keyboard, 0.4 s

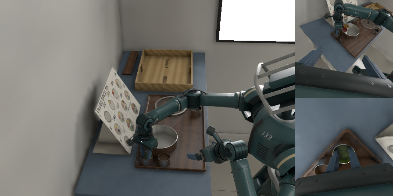R -41 1206 1270, 0 100 0, -77 0 64, 26. L 184 952 1028, -41 60 68, 85 0 52, 110. Base. Camera 1257, -2 57 82, 100 3 0

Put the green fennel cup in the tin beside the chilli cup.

R> r13 z8
